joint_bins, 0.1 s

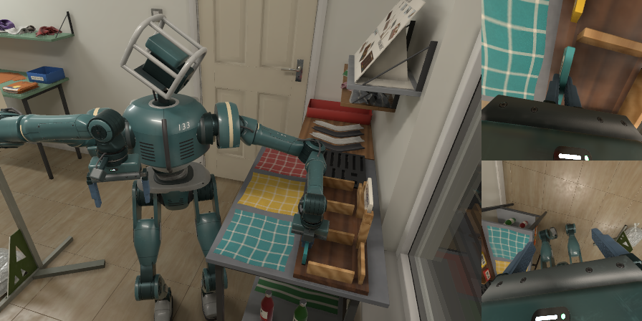R joints 122 32 -94 101 -61 98 -110, 403 -105 1101, 0 0 -100, 0 -100 0, 110. L joints 30 71 -35 102 -107 102 -5, 366 441 819, -18 9 -98, 45 89 -1, 11. Torso joints 342. Base. Camera 1103 71 1629, -84 16 -52, 17 99 2

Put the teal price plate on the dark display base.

128 128 128 128 128 128 128 255 128 128 128 128 128 128 128 0 128 128 128 128
